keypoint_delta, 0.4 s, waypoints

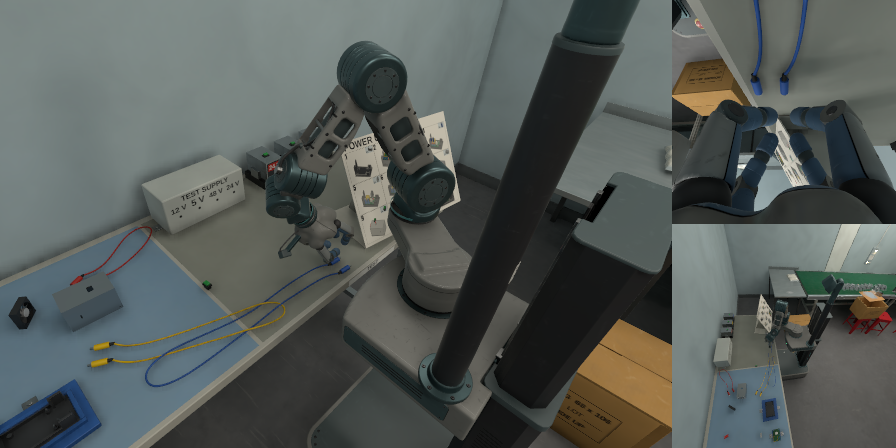R 27 656 739, 44 81 40, -4 -42 91, 28, tips 0 -24 157, 23 0 158, 0 23 157, -23 0 157. Base. Camera 735, 3 63 78, 100 -5 0

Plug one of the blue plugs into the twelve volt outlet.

R502555502500501497499498505t500500500i500500500m500500500r499500501 B500500500
